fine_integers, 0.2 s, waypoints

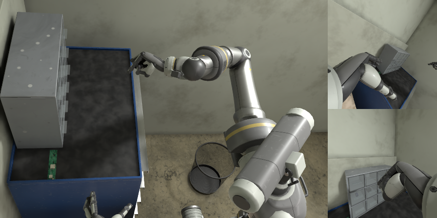R 522 -391 1302, 79 17 -58, 49 -76 43, 0, tips 18 37 67, 14 40 105, 6 37 62, -9 34 56, -19 32 50. L 594 20 1248, -29 -90 -34, -94 32 -5, 81, tips 13 10 103, 18 -89 104, 3 -89 105, -11 -90 102, -24 -88 86. Camera 633 384 2116, -19 -60 -78, -98 12 15
52199,-39074,130197,24630,10132,13425,0,1762,3744,6746,1444,4006,10458,555,3671,6236,-880,3423,5585,-1882,3235,5015,59371,1995,124848,11405,-16603,8676,8060,1261,1029,10332,1775,-8899,10427,334,-8947,10526,-1056,-9014,10208,-2359,-8787,8574

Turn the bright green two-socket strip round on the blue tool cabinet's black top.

55576,-36968,125488,24186,12075,11822,0,1837,3735,6739,1407,3977,10470,507,3698,6270,-883,3423,5577,-1835,3227,5078,59381,2018,124863,11398,-16604,8676,8060,1259,1028,10332,1776,-8898,10428,334,-8947,10526,-1057,-9014,10208,-2359,-8787,8575
